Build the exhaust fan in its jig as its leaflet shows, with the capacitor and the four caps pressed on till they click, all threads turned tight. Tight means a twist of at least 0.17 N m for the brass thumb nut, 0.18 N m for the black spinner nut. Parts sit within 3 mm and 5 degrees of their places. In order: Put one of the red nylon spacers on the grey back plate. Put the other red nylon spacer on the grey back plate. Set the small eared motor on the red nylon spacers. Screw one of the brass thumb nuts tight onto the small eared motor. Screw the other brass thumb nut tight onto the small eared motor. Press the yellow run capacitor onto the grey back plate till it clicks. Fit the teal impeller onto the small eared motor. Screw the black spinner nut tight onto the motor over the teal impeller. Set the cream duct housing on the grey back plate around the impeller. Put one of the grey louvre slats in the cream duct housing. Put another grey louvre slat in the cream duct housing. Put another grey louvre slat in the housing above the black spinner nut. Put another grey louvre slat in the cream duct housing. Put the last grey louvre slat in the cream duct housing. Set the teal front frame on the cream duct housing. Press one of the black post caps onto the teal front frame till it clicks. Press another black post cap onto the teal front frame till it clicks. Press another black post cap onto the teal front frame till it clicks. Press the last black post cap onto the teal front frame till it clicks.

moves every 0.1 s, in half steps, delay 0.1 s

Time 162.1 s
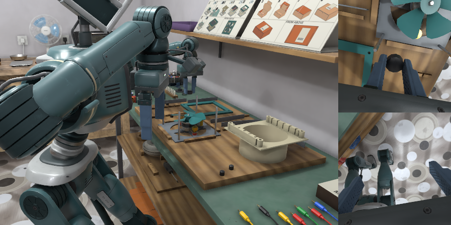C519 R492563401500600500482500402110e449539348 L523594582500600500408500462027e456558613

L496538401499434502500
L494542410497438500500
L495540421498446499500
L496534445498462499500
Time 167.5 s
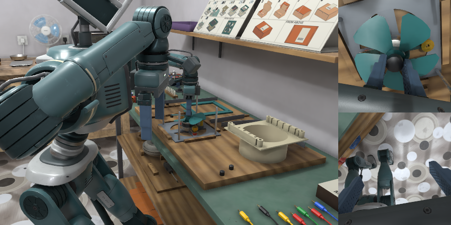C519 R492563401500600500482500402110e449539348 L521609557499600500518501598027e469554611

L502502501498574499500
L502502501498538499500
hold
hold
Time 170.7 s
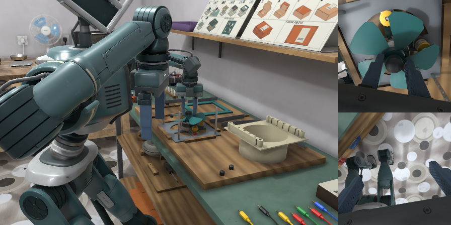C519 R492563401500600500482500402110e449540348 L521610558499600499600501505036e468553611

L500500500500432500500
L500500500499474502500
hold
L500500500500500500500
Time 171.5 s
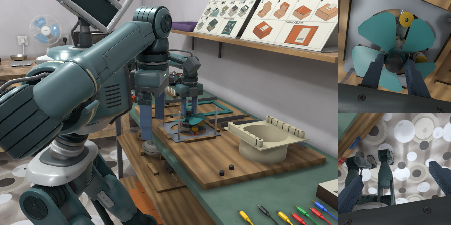C519 R492563401500600500482500402110e449540348 L521610558499600499590501544034e468553611

L500500500500564500500
L502500501500592500500
L502500501500608497500
L502500501500612497500
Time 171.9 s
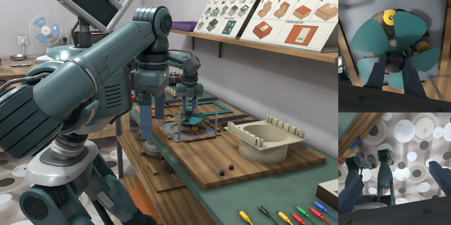C519 R492563401500600500482500402110e449540348 L521610557499600499600501493027e468553611

L502500501500612500500
L502500501500612497500
L502500501500610497500
L502500501498610499500
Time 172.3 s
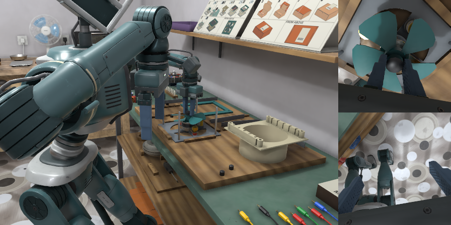C519 R492563401500600500482500402110e449540348 L521610557499600499564500423027e468553611

L502500501498612499500
L502500501498612499500
L502500501498612499500
L502500501498612499500
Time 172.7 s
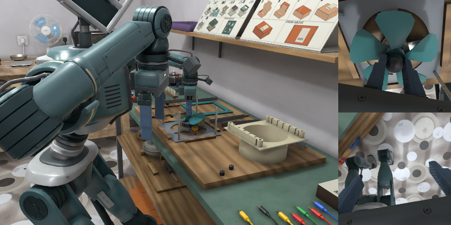C519 R492563401500600500482500402110e449540348 L521610557499600500489499401027e469553611

L500500503498612499500
L500500503498610499500
L500500503498610499500
L500500503498612499500
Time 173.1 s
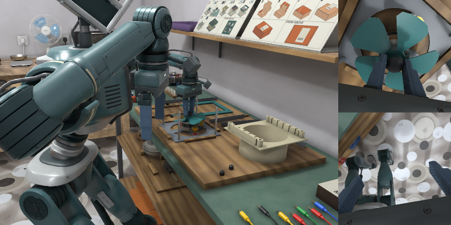C519 R492563401500600500482500402110e449540348 L521610557499600500420499440027e468553611

L500500503498612499500
L500500503498612499500
L500500503500610500500
L500500503501610498500
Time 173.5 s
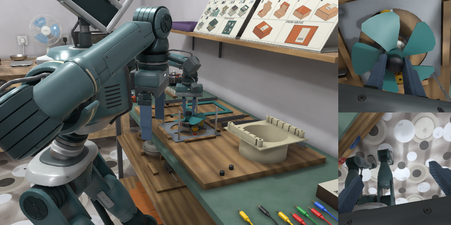C519 R492563401500600500482500402110e449540348 L521610557499600499401499516027e468552611

L500500503500612497500
L500500503498612499500
L502500501498612499500
L502500501500612497500
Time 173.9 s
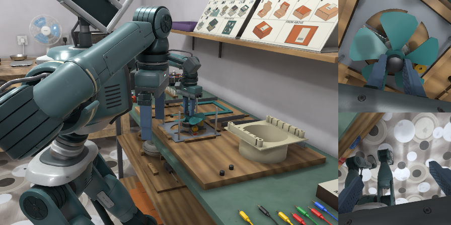C519 R492563401500600500482500402110e449540348 L520610557499600499443500582027e468552611

L502500501500610497500
L502500501498610499500
L502500501498612499500
L502500501498604499500
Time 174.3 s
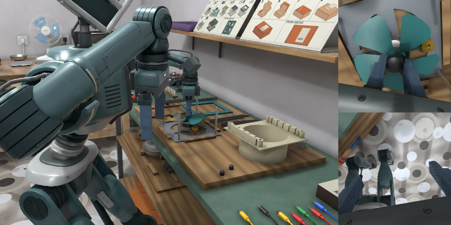C519 R492563401500600500482500402110e449540348 L520610557499600500520501598027e468552611

L502500501498566499500
L502500501498526499500
hold
hold
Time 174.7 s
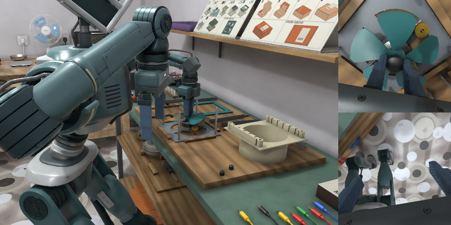C519 R492563401500600500482500402110e449540348 L520610557499600499557501582027e468552611

L502500501500454500510
L502500501500408500509
L500500500499386502500
L498500499499384502500
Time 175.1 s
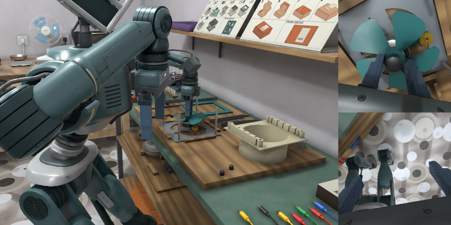C519 R492563401500600500482500402110e449540348 L521610558499600500519501598036e468552611

L500500500500386500500
L500500500500386500500
L500500500500386500500
L500500500500386500500
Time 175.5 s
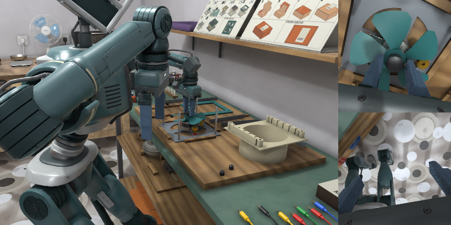C519 R492563401500600500482500402110e449540348 L521610558499600499440500580036e468552611

L500500500500386500500
L500500500500386500500
L498500499499386502500
L500500500499386502500
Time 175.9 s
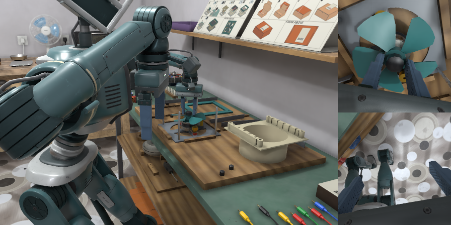C519 R492563401500600500482500402110e449540348 L521610558500600499401500510036e468552611

L500500500500386500500
L500500500502386501500
L500500500502386501500
L500500500500388500500
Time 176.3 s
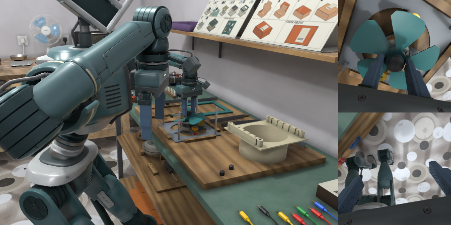C519 R492563401500600500482500402110e449540348 L521610558499600499425499434036e468552611

L500500500500388500500
L500498500500386500500
L500498500499386502500
L500500500499386502500
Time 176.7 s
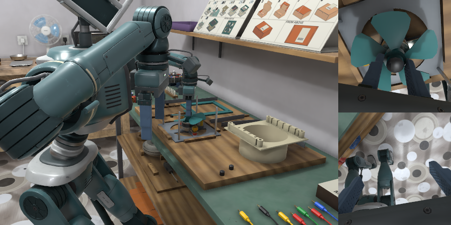C519 R492563401500600500482500402110e449540348 L521610558500600499498499400036e468551611

L500500500502386501500
L500500500502386501500
L500500500500386500500
L500500500500386500500
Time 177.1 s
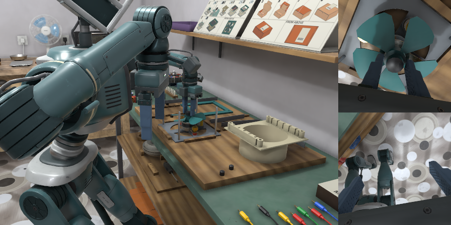C519 R492563401500600500482500402110e449540348 L521610558499600499572500430036e468551611

L500500500500386500500
L500500500499386502500
L500500500499386502500
L500500500502394501500
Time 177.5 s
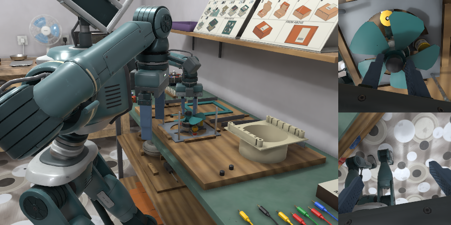C519 R492563401500600500482500402110e449540348 L521610558500600499600501506036e468551611

L500500500502432501500
L500500500500474500500
hold
hold
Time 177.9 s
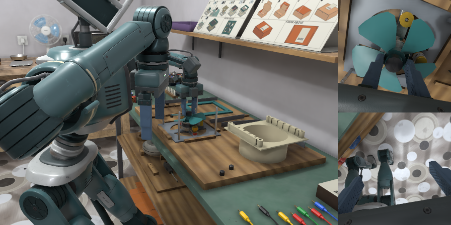C519 R492563401500600500482500402110e449540348 L521610558500600499589501545036e468551611

L500500500500514500464
L500500500500532500500
L500500500500564500500
L502500501500594500500
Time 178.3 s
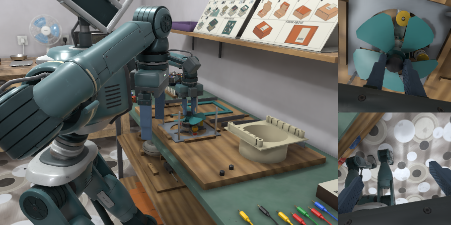C519 R492563401500600500482500402110e449540348 L520610558499600499595501530027e468551611

L500500500500608500500
L500500500498610499500
L500500500498612499500
L500500500500612497500
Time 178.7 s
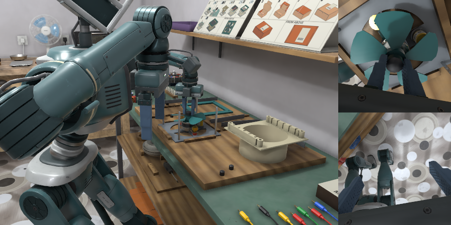C519 R492563401500600500482500402110e449540348 L521610558499600499589500455026e468551611

L500500500500612497500
L500500500498612499500
L500500500498612499500
L499500502498612499500
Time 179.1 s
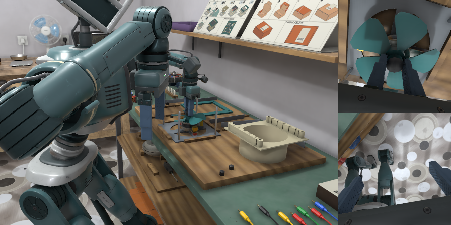C519 R492563401500600500482500402110e449540348 L521610557499600499529500404026e469551611

L499500502498612499500
L499500502498612499500
L499500502498612499500
L499500502500610500500
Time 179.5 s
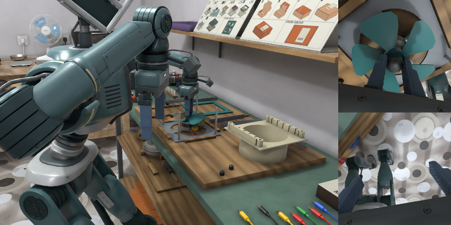C519 R492563401500600500482500402110e449540348 L521610557499600499450499413026e468551611

L499500502500610500500
L500500503500612500500
L500500503500612500500
L500500503498612499500
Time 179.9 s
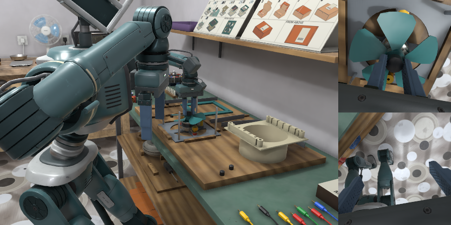C519 R492563401500600500482500402110e449540348 L521610557499600499403499476026e468551611

L500500503498612499500
L500500503501612498500
L500500503501612498500
L500500503500612497500
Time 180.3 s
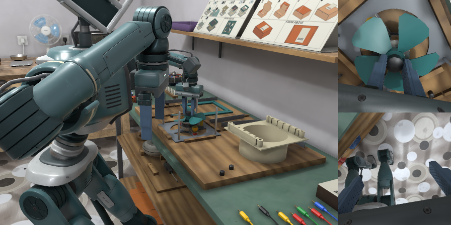C519 R492563401500600500482500402110e449540348 L520610557499600499416500554026e468551611

L500500503498610499500
L502500501498610499500
L502500501498612499500
L502500501498612499500
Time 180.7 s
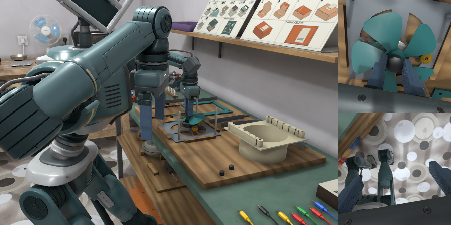C519 R492563401500600500482500402110e449540348 L520610557499600499480500598026e468551611

L502500501498612499500
L502500501498604499500
L502500501498566499500
L502500501498526499500
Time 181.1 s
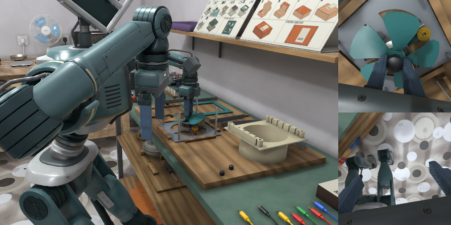C519 R492563401500600500482500402110e449540348 L520610557499600500553501585026e468551611

hold
hold
L502500501500452500510
L502500501500406500500
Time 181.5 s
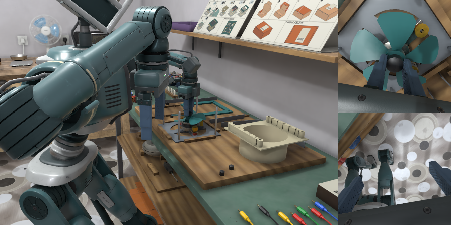C519 R492563401500600500482500402110e449540348 L520610558499600499555501583026e468550611

L500500500499386502500
L500500500499386502500
L500500500500386500500
L501500498500386500500
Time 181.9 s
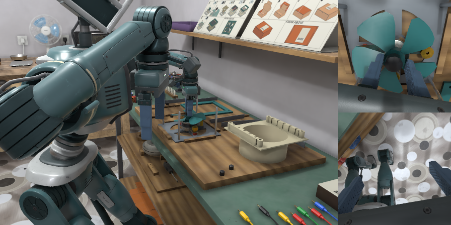C519 R492563401500600500482500402110e449540348 L521610558499600499477501597036e468550611

L501500498500388500500
L500500500500386500500
L500500500500386500500
L500500500500386500500
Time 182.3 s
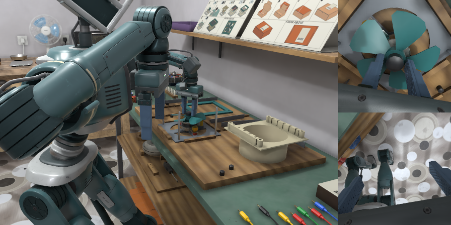C519 R492563401500600500482500402110e449540348 L521610558500600499413500549036e468550611

L500500500499386502500
L500500500499386502500
L500498500502386501500
L500498500502386501500
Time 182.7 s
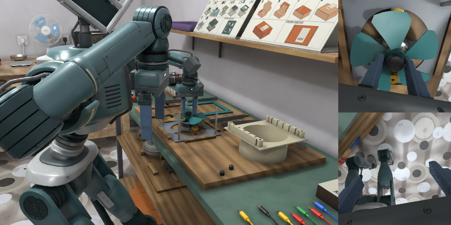C519 R492563401500600500482500402110e449540348 L521610558499600499405499470036e468550611

L500500500500386500500
L500500500500386500500
L500500500500386500500
L500500500500386500500
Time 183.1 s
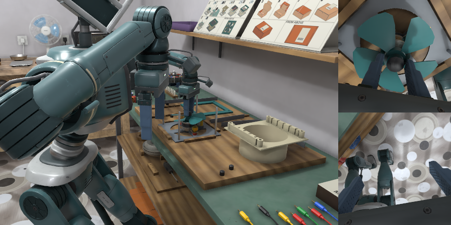C519 R492563401500600500482500402110e449540348 L521610558499600499458499409036e468550611

L500500500500386500500
L500500500499386502500
L500500500500386503500
L500500500500386503500
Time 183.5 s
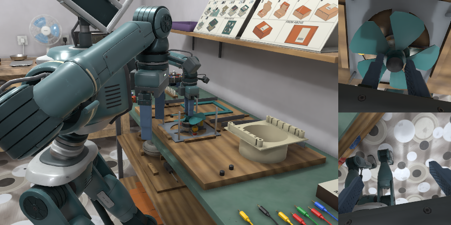C519 R492563401500600500482500402110e449540348 L521610558499600499538499408036e468549611

L500500500500386500500
L500500500500386500500
L500500500502386501500
L500500500502386501500
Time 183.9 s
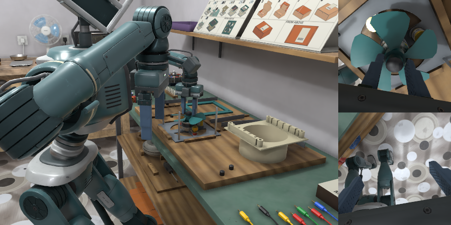C519 R492563401500600500482500402110e449540348 L521610558499600499594500466036e468549611

L500500500500386500500
L500500500500394500500
L500500500499432502500
L500500500
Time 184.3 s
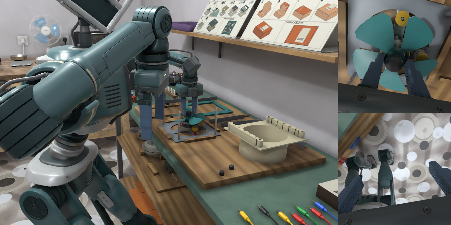C519 R492563401500600500482500402110e449540348 L521610558500600499591501541036e468549611

L500500500500496500500
hold
hold
L500500500500514500464
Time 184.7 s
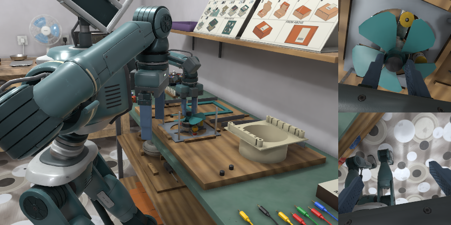C519 R492563401500600500482500402110e449540348 L521610558499600499589501546036e468549611

L500500500500532500500
L500500500500564500500
L502500501500594500500
L502500501500608497500
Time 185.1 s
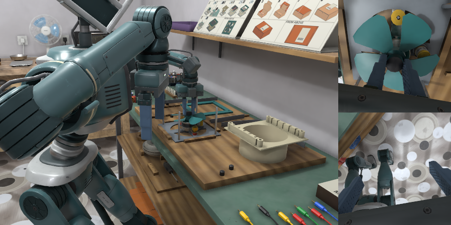C519 R492563401500600500482500402110e449540348 L521610557499600499599501514026e468550611

L502500501500612497500
L500500500500612500500e499506504
L500500500500612500500
L500500500500612497500
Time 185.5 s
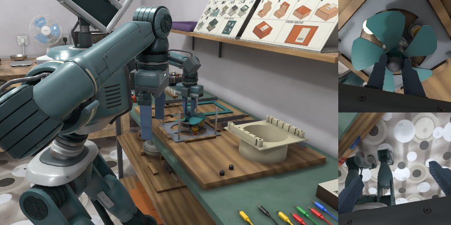C519 R492563401500600500482500402110e449540348 L521610557499600499578500438026e468550611

L500500500500612497500
L500500500498612499500
L500500500498612499500
L500500500498612499500
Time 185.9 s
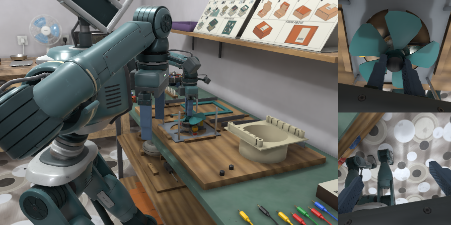C519 R492563401500600500482500402110e449540348 L521610557499600499509499400026e468550611

L499500502498612499500
L499500502498610499500
L500500503498610499500
L500500503500612500500
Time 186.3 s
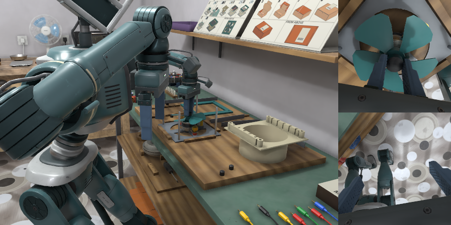C519 R492563401500600500482500402110e449540348 L521610557500600499434499425026e468550611

L500500503500612500500
L500500503500612500500
L500500503500612500500
L500500503500612500500
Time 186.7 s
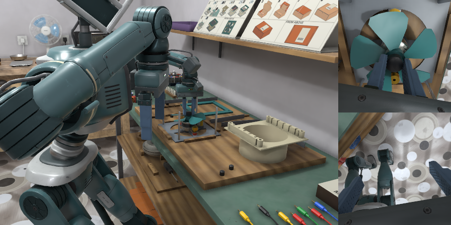C519 R492563401500600500482500402110e449540348 L521610557499600499400499496026e468550611

L500500503498612499500
L500500503498612499500
L500500503500610497500
L502500501500610497500
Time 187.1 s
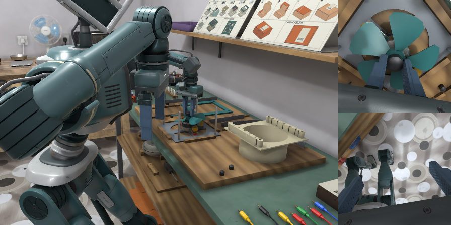C519 R492563401500600500482500402110e449540348 L520610557499600499428500570026e468550611

L502500501500612497500
L502500501500612497500
L502500501500612497500
L502500501498612499500
